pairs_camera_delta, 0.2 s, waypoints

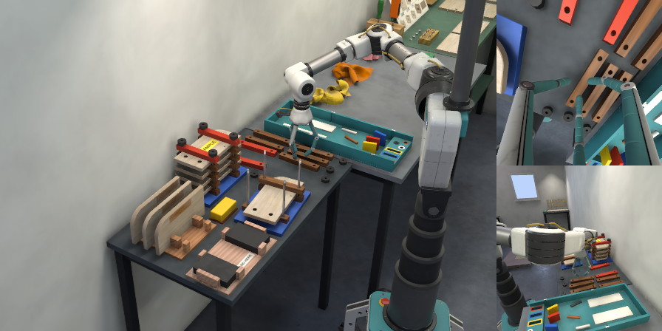R 194 -46 2480, 0 82 57, 55 -47 69, 41, tips 0 -27 200, 23 13 200, -23 13 200. Base. Camera 1437, 0 -82 -57

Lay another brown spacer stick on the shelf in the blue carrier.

position x=+7 y=-6 z=+20 rotation rx=+0.4 ry=+0.5 rz=+0.2 grip=+2 thumb thumb_x=+0 thumb_y=+0 thumb_z=+0 index index_x=+1 index_y=+1 index_z=+0 middle middle_x=-1 middle_y=+0 middle_z=+0 | base forward=+0 left=+0 turn_left=+0.0
